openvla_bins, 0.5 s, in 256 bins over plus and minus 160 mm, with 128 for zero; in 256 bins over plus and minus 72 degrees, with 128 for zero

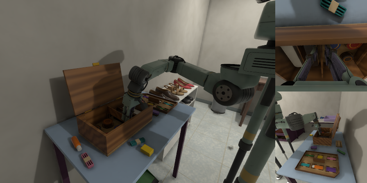R -52 136 676, -24 83 50, -65 25 -72, 22. Base. Camera 456, 3 -93 -36

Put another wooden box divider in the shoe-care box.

121 118 131 122 168 140 53 128 128 128
